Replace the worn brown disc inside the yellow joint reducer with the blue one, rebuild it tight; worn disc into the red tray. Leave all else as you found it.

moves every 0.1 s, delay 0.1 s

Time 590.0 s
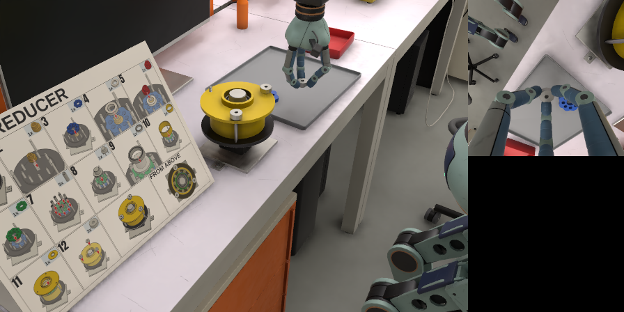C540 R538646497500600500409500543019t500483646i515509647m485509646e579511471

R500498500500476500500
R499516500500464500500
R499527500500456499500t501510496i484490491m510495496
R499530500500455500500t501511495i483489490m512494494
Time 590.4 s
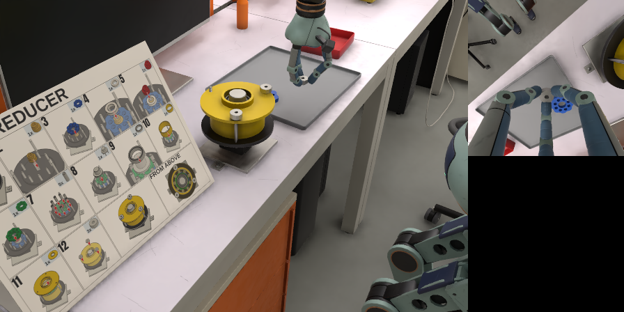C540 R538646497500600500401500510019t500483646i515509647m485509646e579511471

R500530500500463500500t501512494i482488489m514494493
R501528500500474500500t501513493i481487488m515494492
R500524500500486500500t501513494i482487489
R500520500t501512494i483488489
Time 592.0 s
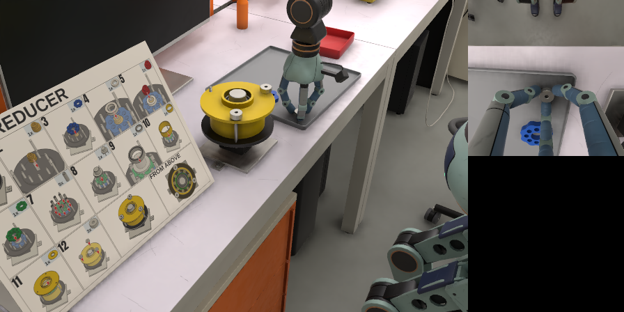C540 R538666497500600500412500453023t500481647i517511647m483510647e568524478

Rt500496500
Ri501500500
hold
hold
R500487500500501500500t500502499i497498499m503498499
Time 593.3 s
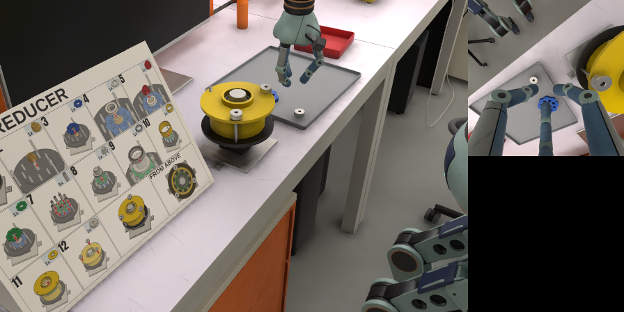C540 R530637487500600500402500521029t500477647i520511646m480511646e581507464

R480481476499551500500
R479491475500553500500
R478498474500555500500
R478501473499555500500
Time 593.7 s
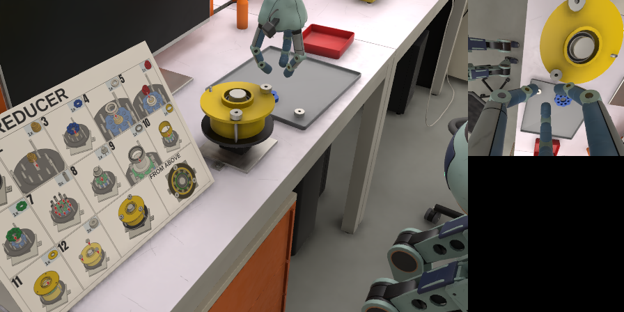C540 R522627476500600500445500583031t500477647i520512646m480512647e582504458

R479500474499555501500
R479500474500555501500
R479500473500556501500
R478500473499556501500
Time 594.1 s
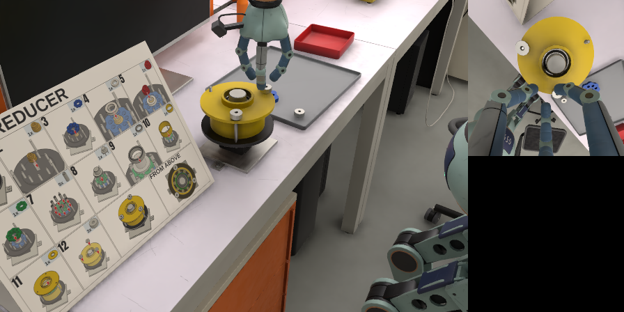C540 R513627465500600500523500597031t500477647i521512646m480512647e577507455

R479500474499555500500
R481501476500551500500
R484503479500543500500
R489511487500528501500
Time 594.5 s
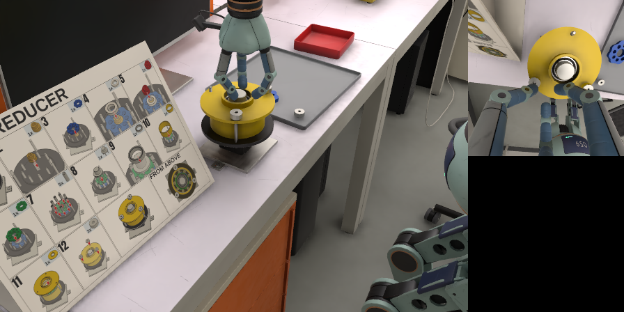C540 R504627453501600500586499551031t500477647i521512646m480512647e571510451

R495520494500513501500
R499521498500505500500
R500517500
R500510500
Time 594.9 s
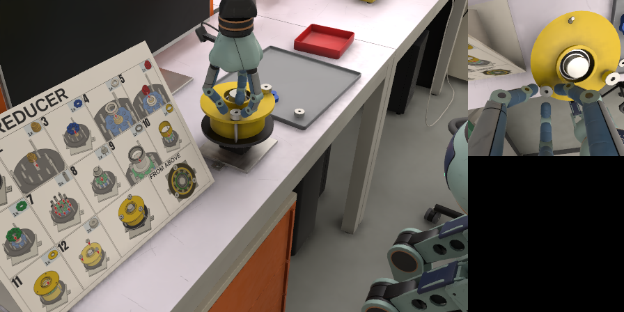C540 R501634449500600500597500526031t500477647i521512646m480512647e566514450

hold
hold
hold
R500500500500499501500t500506499i496498500m504498500
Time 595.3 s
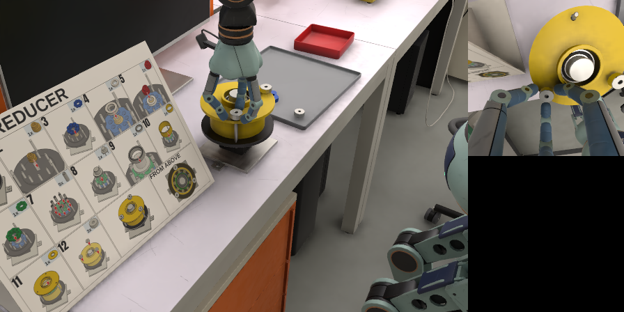C540 R501637449500600500597500526031t500477647i520512646m480512647e565515450

R500500500500498501500t500506500
R500499500500495500500m504498500
R500499500500491500500t500505500i496498500m504498500
R500500500500482500500t500499500i496497500m504498500
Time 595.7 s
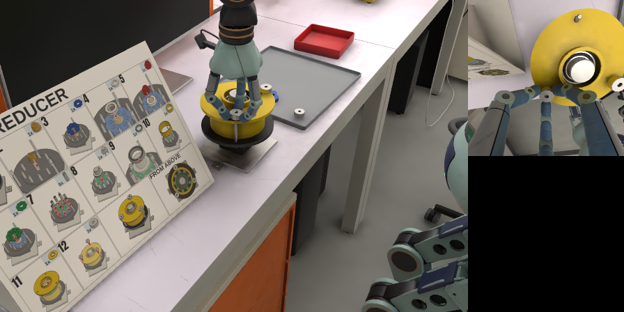C540 R501637449500600500595500531023t500482647i517510646m483510647e565515450

R500500500500471500500i501500500m502499500
R500500500500457499500t500506497i495496497m507497497
R500500500500447500500t500512495i488492493m512494493
R499500501500442500500t500515493i483489490m517492490
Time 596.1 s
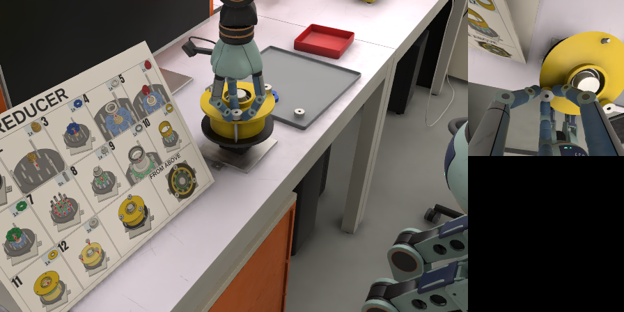C540 R501637449500600500567500574020t500483646i516511647m484508647e565515450

R499500501500442500500t500513494m517492490
R499500500500442500500i485489491
R499499500500441500500
R499499500500442500500
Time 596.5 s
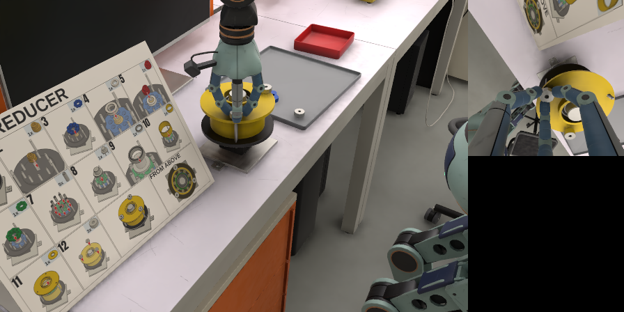C540 R501637449500600500476500597018t500484646i515511646m484507646e565515450

R498500500500442500500
R498500500500442500500
R498499500500441500500i486489492m518494491
R498499500500441500500
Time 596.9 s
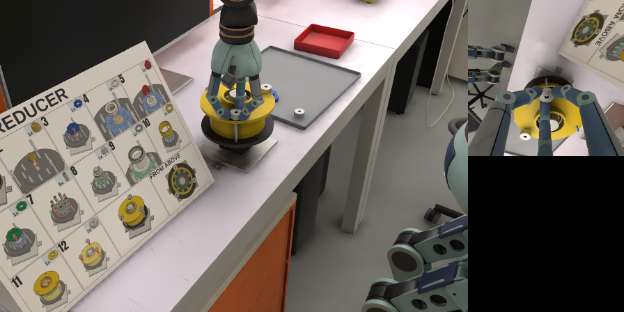C540 R501637450500600500410500544018t500484646i515511646m484507646e565515450

R498500499500441500500
R499500499500442501500
R499499499500442501500
R499500499500441500500
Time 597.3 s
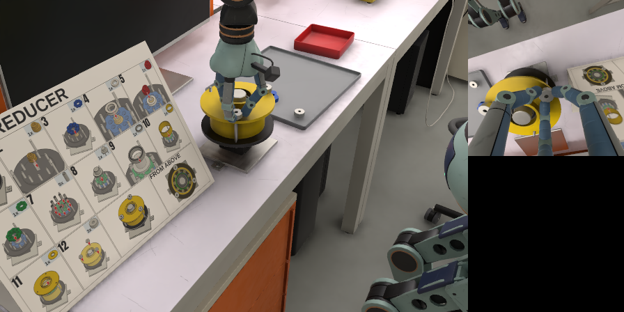C540 R501637450500600500409499459018t500484646i515510646m484507646e566515450

R499500498501442500500
R499499498500441500500
R500500498500441500500
R500500499500442500500
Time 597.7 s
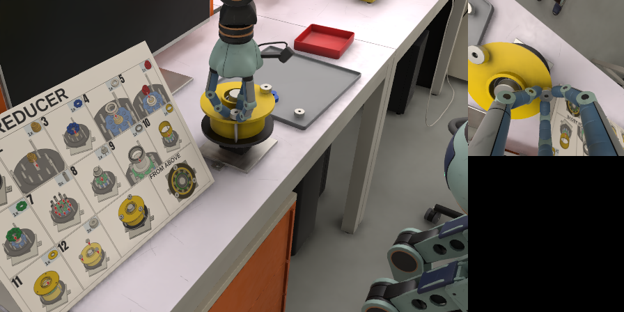C540 R501637450500600500463500407018t500484646i515510646m484507646e565515450

R500500499500441500500
R500500499500441500500
R501500499501441500500m517495491
R501500499501441500500
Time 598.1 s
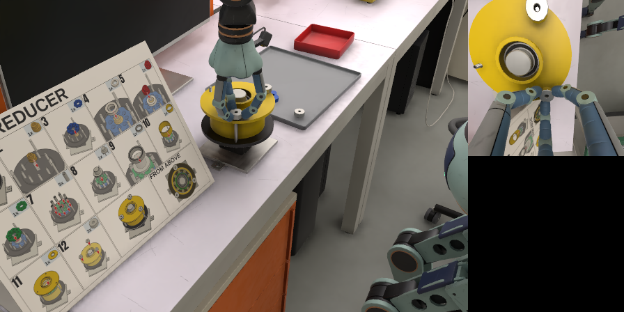C540 R501637450500600500548500412018t500484646i515510646m485507646e565515450

R501500499500444500500
R501500500500455500500
R500500500500467500500
R500500500500482500500
